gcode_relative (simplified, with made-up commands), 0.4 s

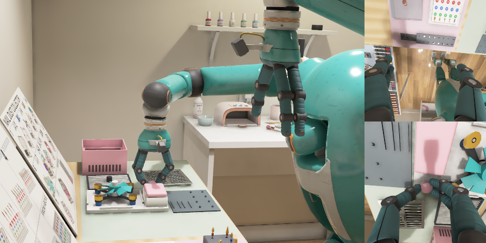R 486 -191 40, 1 -1 -100, 99 10 1, 14, tips 0 -15 144, 12 16 146, -12 16 146. L 383 302 318, 0 0 -100, 0 -100 0, 126, tips 0 75 145, 12 -74 147, -12 -74 147. Base. Camera 746 1070 481, -25 -95 -21, -97 25 4

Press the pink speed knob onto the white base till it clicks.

T1 G91 G1 X-0.5 Y-0.4 Z-9.2 A0.0 B0.0 C0.0 S0.5
